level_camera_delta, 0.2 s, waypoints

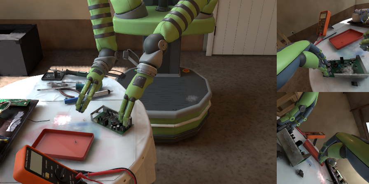R -202 555 808, -44 67 -59, 5 -64 -76, 0, tips 14 36 146, 24 45 144, 6 45 144. L -47 563 761, -24 97 -2, 26 9 96, 24, tips 15 -20 147, 24 -56 146, 6 -61 143. Camera 604, -1 52 85, 100 2 0

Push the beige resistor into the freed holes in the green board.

R500502497511504490500t500497500i500503499m500503499 L500503501500500500485t506462497i493532483m500513494
